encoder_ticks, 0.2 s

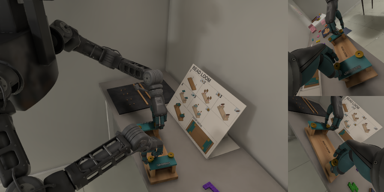R joints 36 39 -48 102 59 -62 -13, 522 -107 97, 0 0 -100, 55 83 0, 36, tips 15 21 124, 24 72 125, 6 72 126, -10 41 66. L joints 38 38 -49 99 65 -64 -22, 526 110 97, -1 2 -100, -45 89 2, 36, tips 15 -22 125, 24 -72 125, 6 -72 126, -10 -40 66. Torso joints 412. Base. Camera 586 -791 866, -11 82 -56, 99 14 0
2455,2489,1499,3213,2718,1340,1905,36,15,21,124,24,72,125,6,72,126,-10,41,66,2484,2482,1487,3173,2789,1320,1797,36,15,-22,125,24,-72,125,6,-72,126,-10,-40,66,412,0,0,2048

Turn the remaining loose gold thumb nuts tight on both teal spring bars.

2529,2456,1473,3090,2942,1260,1532,36,15,21,124,24,73,125,6,72,126,-10,41,65,2401,2460,1538,3263,2519,1293,2159,36,16,-21,125,24,-73,125,6,-73,126,-10,-40,66,411,0,0,2048
